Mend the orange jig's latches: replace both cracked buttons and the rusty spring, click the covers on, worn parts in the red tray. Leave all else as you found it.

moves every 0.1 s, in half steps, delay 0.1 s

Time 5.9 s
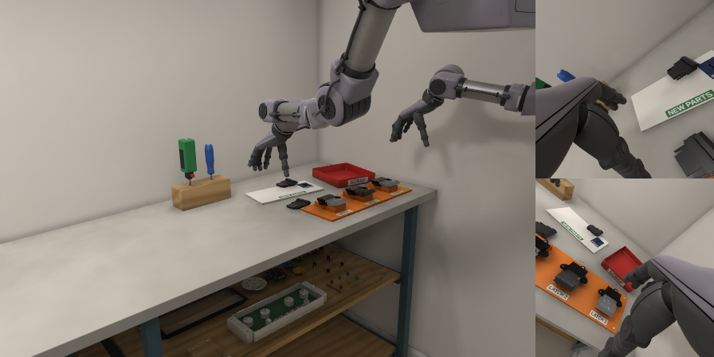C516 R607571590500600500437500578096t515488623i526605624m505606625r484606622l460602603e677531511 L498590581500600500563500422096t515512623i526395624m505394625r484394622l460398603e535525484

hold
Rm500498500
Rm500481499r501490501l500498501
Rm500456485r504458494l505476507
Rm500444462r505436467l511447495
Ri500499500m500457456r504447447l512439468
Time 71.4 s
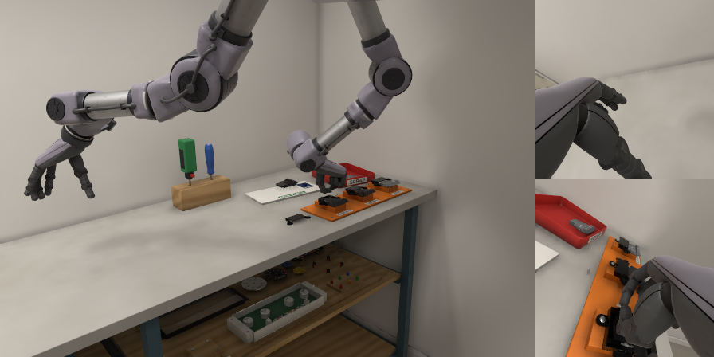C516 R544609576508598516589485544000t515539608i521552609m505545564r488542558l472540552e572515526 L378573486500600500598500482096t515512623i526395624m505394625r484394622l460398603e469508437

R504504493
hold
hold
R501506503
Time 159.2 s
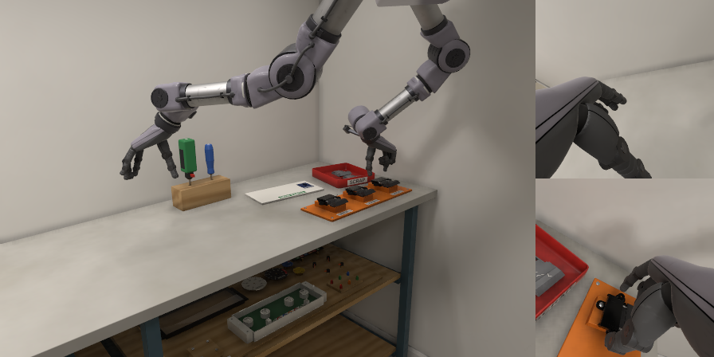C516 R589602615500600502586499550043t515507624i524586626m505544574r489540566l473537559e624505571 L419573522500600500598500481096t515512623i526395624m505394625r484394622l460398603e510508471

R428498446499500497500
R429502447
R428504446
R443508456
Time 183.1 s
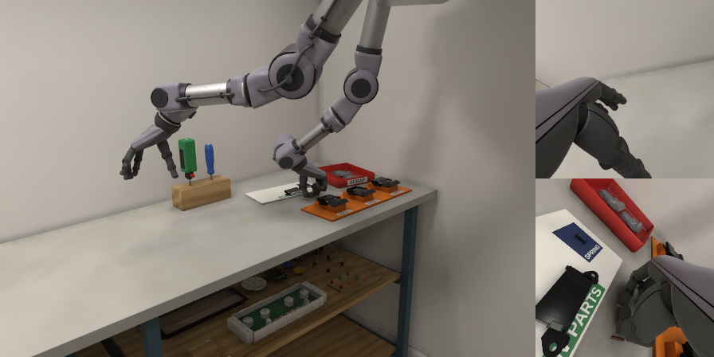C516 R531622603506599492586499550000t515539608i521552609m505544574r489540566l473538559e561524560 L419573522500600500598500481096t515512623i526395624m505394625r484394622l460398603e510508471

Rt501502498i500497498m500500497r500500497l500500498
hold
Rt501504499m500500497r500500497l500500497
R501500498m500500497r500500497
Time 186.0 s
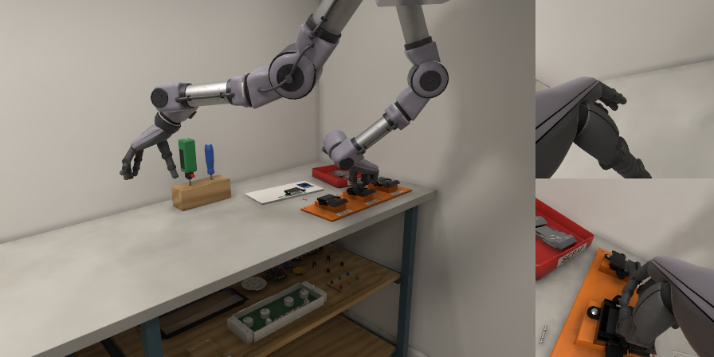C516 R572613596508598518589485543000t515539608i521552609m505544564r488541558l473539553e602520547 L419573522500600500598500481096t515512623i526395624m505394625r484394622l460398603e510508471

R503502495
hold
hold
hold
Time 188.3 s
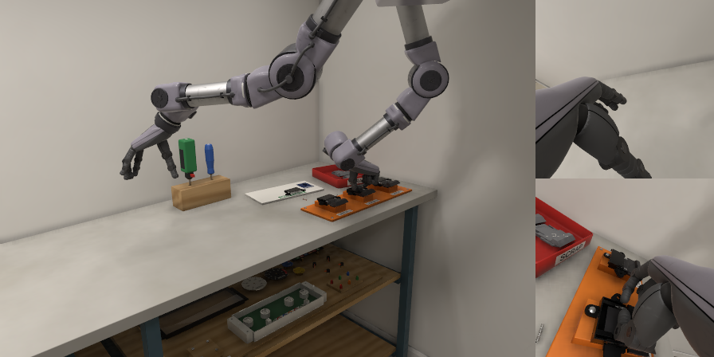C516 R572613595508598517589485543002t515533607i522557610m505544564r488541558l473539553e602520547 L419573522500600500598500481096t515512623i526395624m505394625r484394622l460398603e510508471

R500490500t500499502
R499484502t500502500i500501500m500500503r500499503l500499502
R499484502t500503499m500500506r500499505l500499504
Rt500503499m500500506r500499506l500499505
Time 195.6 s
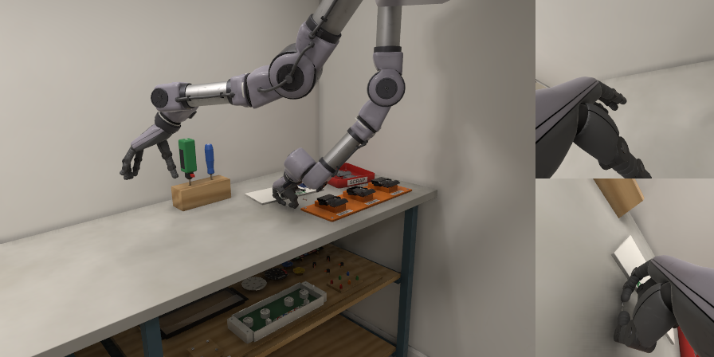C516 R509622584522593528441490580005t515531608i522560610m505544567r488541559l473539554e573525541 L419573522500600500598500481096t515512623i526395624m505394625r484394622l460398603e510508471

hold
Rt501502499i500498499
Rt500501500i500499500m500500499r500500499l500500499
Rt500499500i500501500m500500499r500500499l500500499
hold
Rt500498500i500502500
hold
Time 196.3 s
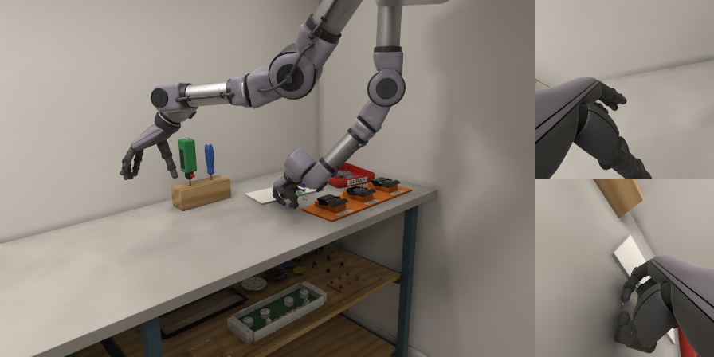C516 R509622584522593528441490580005t515531608i522560609m505544567r488541559l473539554e573525542 L419573522500600500598500481096t515512623i526395624m505394625r484394622l460398603e510508471

Rt500495500i500504500
Rt500494500i500506500
Rt500494501
Rt500495501i500504501
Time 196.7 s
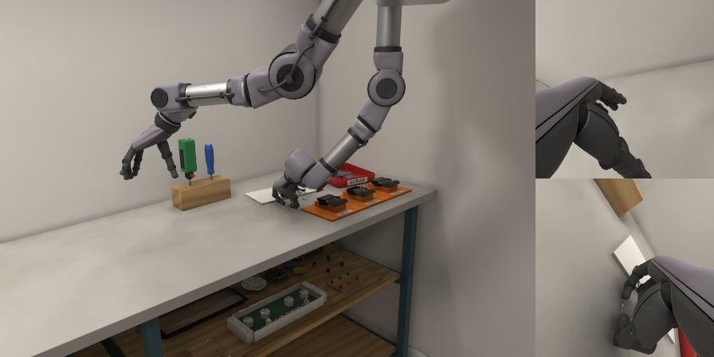C516 R509622585522593528441491580012t514527608i522564609m505544567r488541559l473539554e573525542 L419573522500600500598500481096t515512623i526395624m505394625r484394622l460398603e510508471

Ri500500501
Rt501499500i500500501m500500507r500499507l500498506
R501500498t502503500i500497499m500500506r500499506l500499505
R501496498m500500502r500500502l500499502
R501492498t501504499i500497498m500500497r500500497l500500498
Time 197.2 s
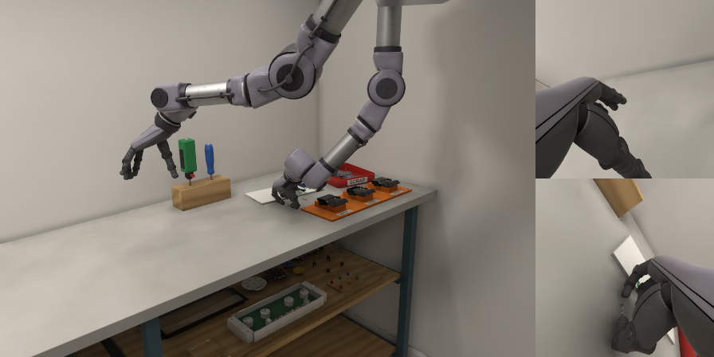C516 R509622585522593528441491580015t515525608i523566610m505543572r489540564l473538558e573525542 L419573522500600500598500481096t515512623i526395624m505394625r484394622l460398603e510508471

R500492500t500501500i500501500m500500502r500500502l500500501
Ri500502501
Rl500500503
Rr500500501
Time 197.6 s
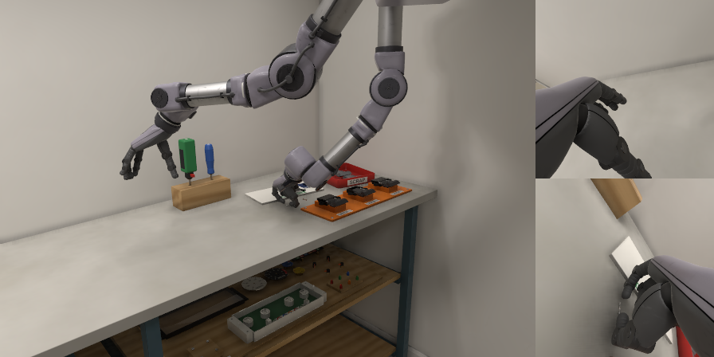C516 R509620584522593528441491580011t516528608i523565609m505543573r489540565l473538558e574525541 L419573522500600500598500481096t515512623i526395624m505394625r484394622l460398603e510508471

R500498500500502500500t500501500i500498500
R500486500499510502500t500505500i500495500
R500476500496522502500
R500478500495542504500i500495500
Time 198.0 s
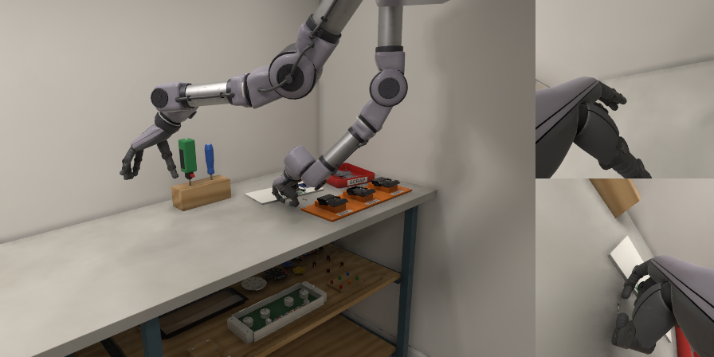C516 R509619584523594527443491582010t516529608i522564610m505544574r489540566l473538560e574525540 L419573522500600500598500481096t515512623i526395624m505394625r484394622l460398603e510508471

R499486502495558508500
R499490502493566510500t500501500
R502494501495568508500t500502500i500499500
R500494500496568509500t500498500
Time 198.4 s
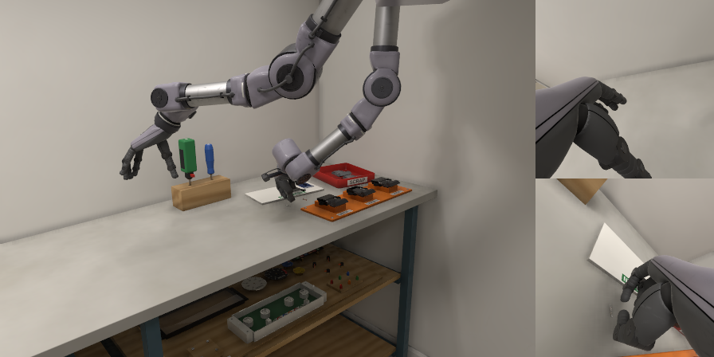C516 R509616584525596515473492596004t516532608i522559610m505544574r489540566l473538560e568525539 L419573522500600500598500481096t515512623i526395624m505394625r484394622l460398603e510508471

R501494498498566511500t500501499i500497498m500500499r500500499l500500499
R504496498500568512500t499500500i500499500m500500501r500501500l500499500
R504500498501568510500t500502500i500499500m500499500r500500499l500500499
R505502496501568510500t500503499i500498499m500500498r500500498l500500498
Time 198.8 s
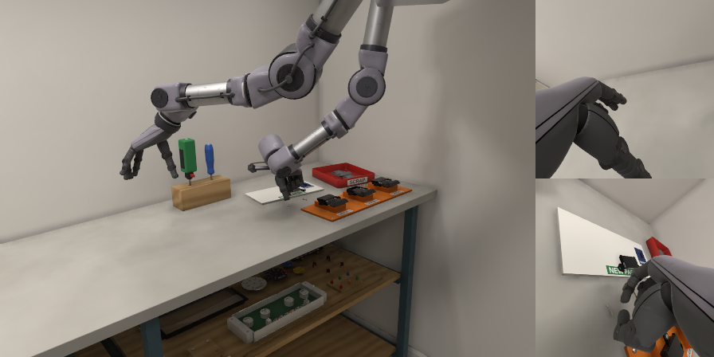C516 R510615583519598499529495595002t516533608i522557608m505544574r489540566l473538559e559524541 L419573522500600500598500481096t515512623i526395624m505394625r484394622l460398603e510508471

R505506496502566511500t500501500i500501500m500501500r500499500l500501500
R505512496505556508500m500500501r500500501l500500501
R501514498504542505500t500500501
R500508500501522503500i500501501
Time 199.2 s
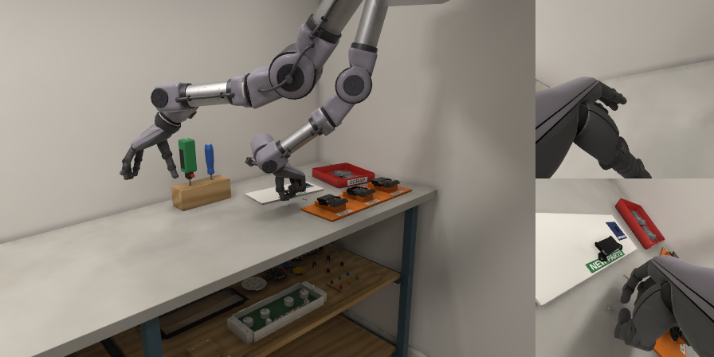C516 R510616582509599494570498571001t516535608i522557609m505544574r489540565l473538559e551523545 L419573522500600500598500481096t515512623i526395624m505394625r484394622l460398603e510508471

hold
hold
hold
R497514505501490498500
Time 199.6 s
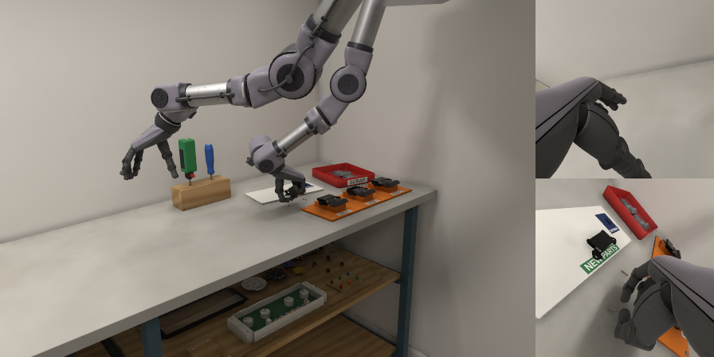C516 R510617582507600493577499564001t516535608i522558610m505543575r489540566l473538559e549522546 L419573522500600500598500481096t515512623i526395624m505394625r484394622l460398603e510508471

R496528507501482498500
R497524505
R499514502500496500500
R500508500
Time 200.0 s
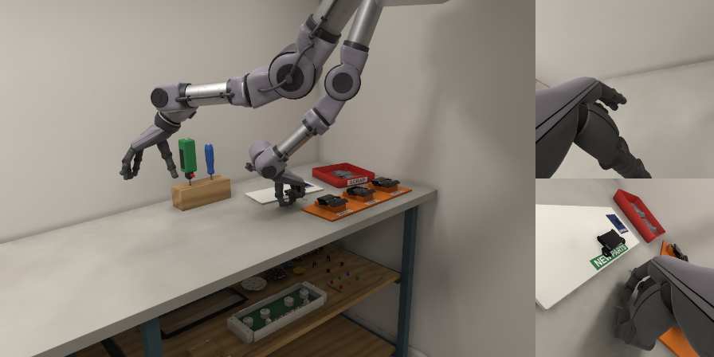C516 R510622583509599495572498569001t516535608i522558610m505543575r489540566l473538559e545521547 L419573522500600500598500481096t515512623i526395624m505394625r484394622l460398603e510508471

R500506500
hold
Rt500499501
hold
Ri500501501
Rt500500501i500499501
Rt500504501i499496501
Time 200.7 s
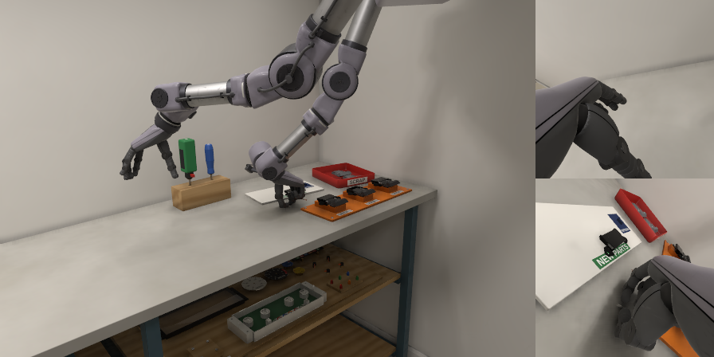C516 R510622583509599495572498570000t515535608i522558609m505543575r489540566l473538559e544521547 L419573522500600500598500481096t515512623i526395624m505394625r484394622l460398603e510508471

hold
Ri499496501
Rt500503500i499496500
Rt500503500
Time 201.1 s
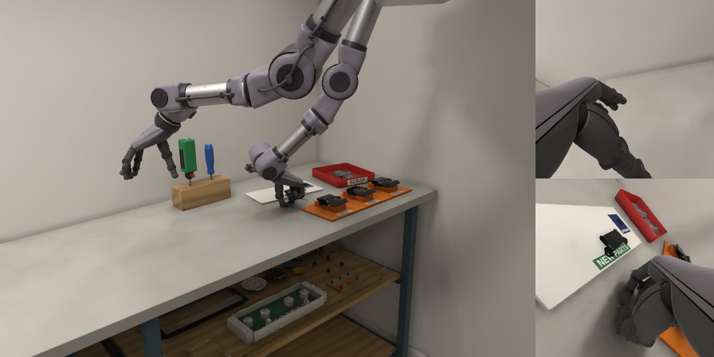C516 R510622583509600495572497570000t515539608i521553609m505543575r489540566l473538559e544521547 L419573522500600500598500481096t515512623i526395624m505394625r484394622l460398603e510508471

Rt500498500i500500501
Rt501501499i500498499m500500499r500500499l500500499
Rt501503498i500497498m500500497r500500497l500500497
R502500497
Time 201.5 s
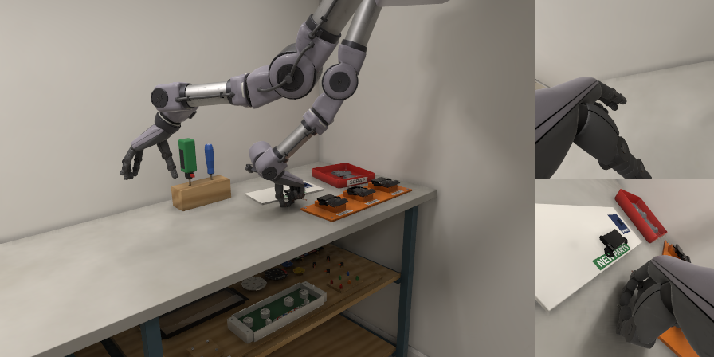C516 R510622584509600495572497570000t515539608i521552609m505543574r489540566l473538559e544521547 L419573522500600500598500481096t515512623i526395624m505394625r484394622l460398603e510508471

R502498497m500500497r500500497
R501492498m500500497r500500497l500500498
R498484499
R500470500m500500497r500500497l500500498
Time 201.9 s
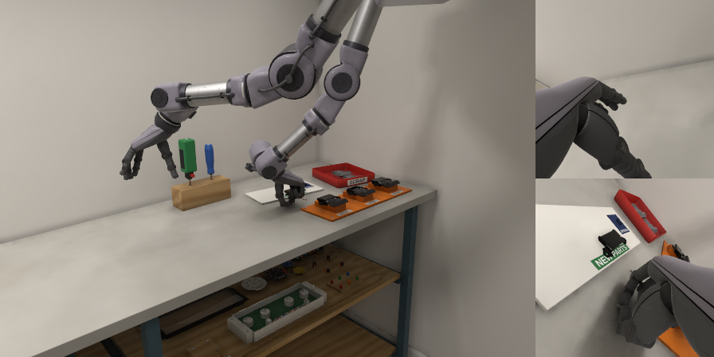C516 R510621583508599495572498570000t515539608i521552609m505543570r489540562l473538556e545521547 L419573522500600500598500481096t515512623i526395624m505394625r484394622l460398603e510508471

R506458502
R531448503498502503500m500500497r500501498l500501498
R558448506498506506500
R585466512499512509500m500500497r500501498
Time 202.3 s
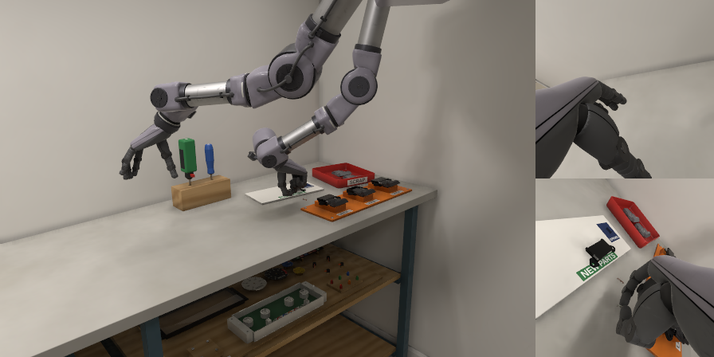C516 R514611583506600493573500569000t515539608i521552609m505543567r488541559l473538554e556524544 L419573522500600500598500481096t515512623i526395624m505394625r484394622l460398603e510508471

R597488513500514512500
R606498514500516514500m500501498r500501499l500501499
R603500514501516517500
R601500513501516517500
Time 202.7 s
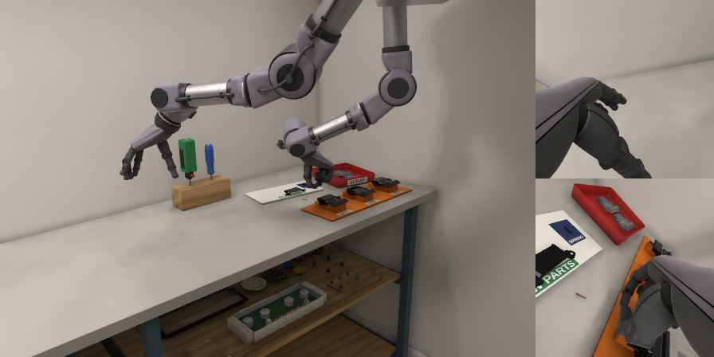C516 R534608586496600493579507561000t515539608i521552609m505544565r488542557l473539553e581525544 L419573522500600500598500481096t515512623i526395624m505394625r484394622l460398603e510508471

R602502511500516514500
R599502512501514513500
R594502513500512512500
R574508510500508507500
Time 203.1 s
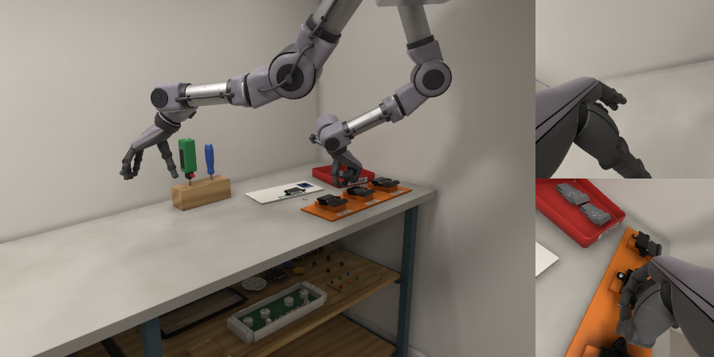C516 R555609589484599495584516551000t515539608i521552609m505544564r488542557l472539552e604520547 L419573522500600500598500481096t515512623i526395624m505394625r484394622l460398603e510508471

R548512507501504503500
R521508501501502503500
R509504501
hold
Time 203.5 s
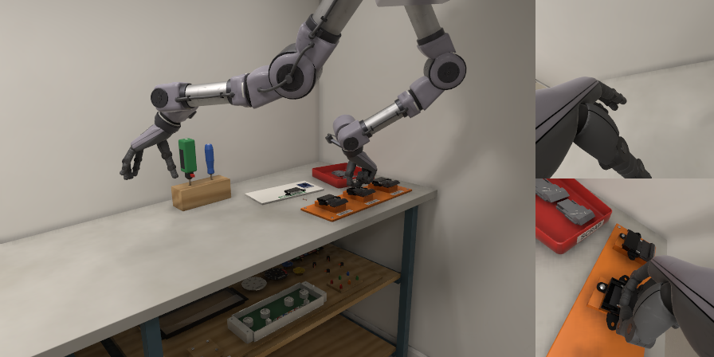C516 R565610590481598496585519549000t515539608i521552609m505544564r488542557l472539552e614515549 L419573522500600500598500481096t515512623i526395624m505394625r484394622l460398603e510508471

hold
R498506499
R498512499
R498512499
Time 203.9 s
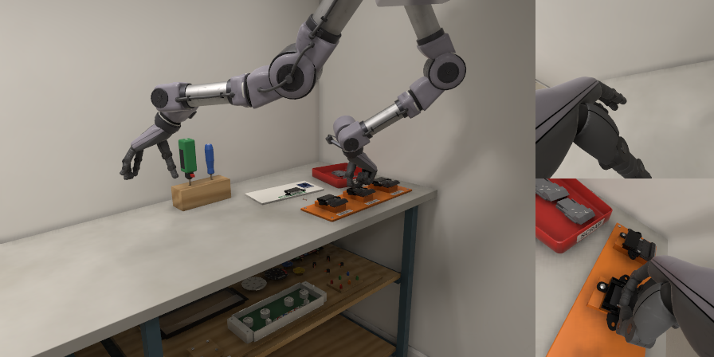C516 R564611590481598496585519549000t515539608i521552609m505544564r488542557l472539552e614515549 L419573522500600500598500481096t515512623i526395624m505394625r484394622l460398603e510508471

R498508499
R501504498
R501502498
R502502497
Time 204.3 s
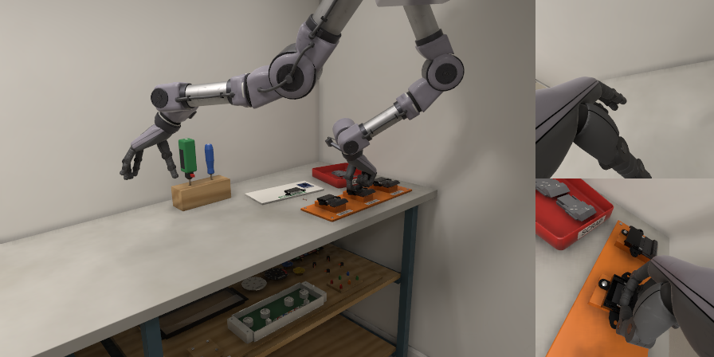C516 R564613590481598496585519549000t515539608i521552609m505544564r488542557l472539552e612516549 L419573522500600500598500481096t515512623i526395624m505394625r484394622l460398603e510508471

R502502497
hold
hold
R500502500
hold
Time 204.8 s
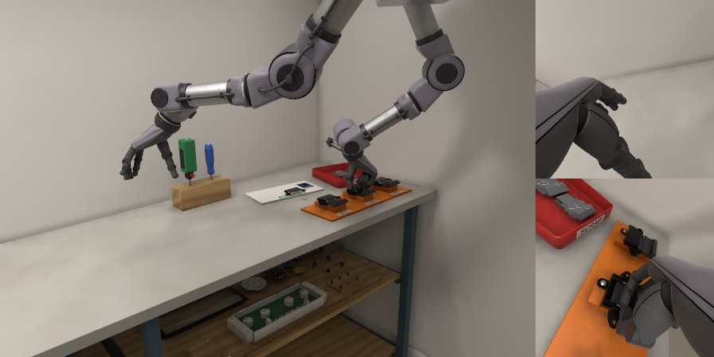C516 R565613589481598496585519549000t515539608i521552609m505544564r488542557l472539552e612516548 L419573522500600500598500481096t515512623i526395624m505394625r484394622l460398603e510508471

hold
Rt500502499i500498499
Rt499500500i500500499
Rt500499500i500501500
hold
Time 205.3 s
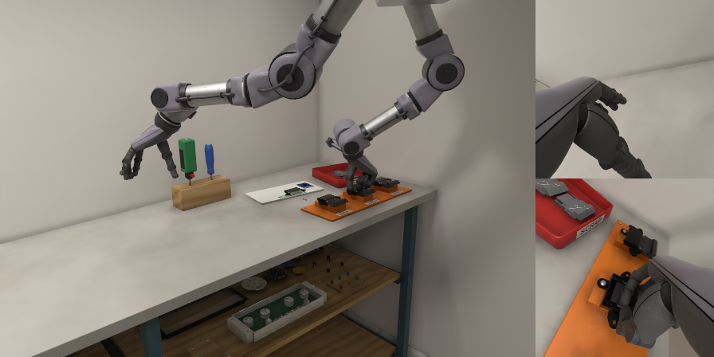C516 R565613589481598496585519549000t515539608i521552609m505544564r488542557l472539552e612516548 L419573522500600500598500481096t515512623i526395624m505394625r484394622l460398603e510508471

Rt500498500i500502500
Rt500497500
Ri500504501
Rt500497500
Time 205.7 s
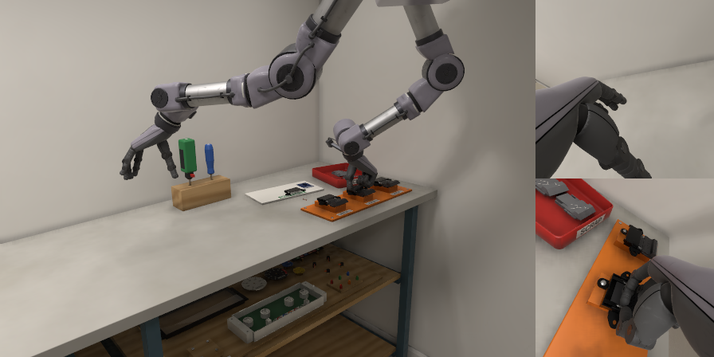C516 R565613589481598496585519549000t515537607i521553608m505544564r488542557l472539552e612516548 L419573522500600500598500481096t515512623i526395624m505394625r484394622l460398603e510508471

Rt500498501
Rt500499500i500503501
hold
R501500498t500501500
R501498498
R502494501t500502500i500502501
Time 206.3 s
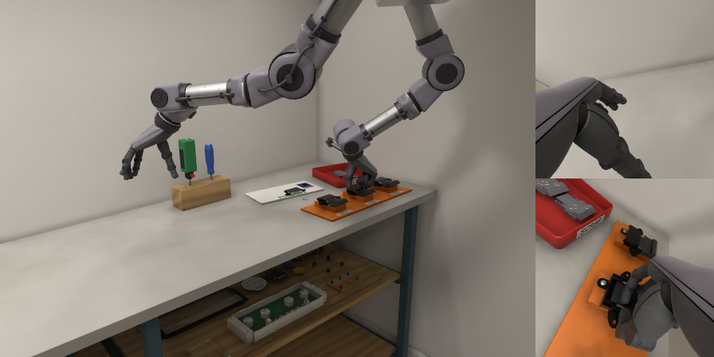C516 R565613589481598496585519549000t515535607i522556609m505544564r488542557l472539552e612516548 L419573522500600500598500481096t515512623i526395624m505394625r484394622l460398603e510508471

R502484501i500500501
R502472501499500497500t500500501m500499504r500499504l500499503
R503466502502500489500m500500506r500499505l500499504
R504466505505498482500m500500506r500499506l500499505
